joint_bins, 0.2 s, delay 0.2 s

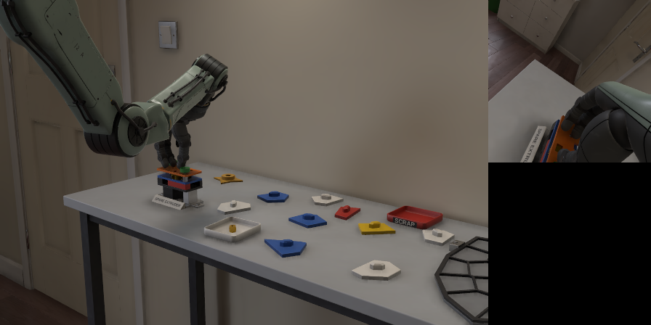R joints -15 30 78 34 -93 -63, 627 273 106, 0 0 -100, 9 100 0, 27, tips 18 38 147, 31 84 150, 8 83 150, -14 48 80. Torso joints 680. Camera -401 -961 499, 70 67 -24, 69 -72 -1

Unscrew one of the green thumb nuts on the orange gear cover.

130 125 132 129 126 127 82 128 125 129 128 128 128 128 128 128 128 128 128 128
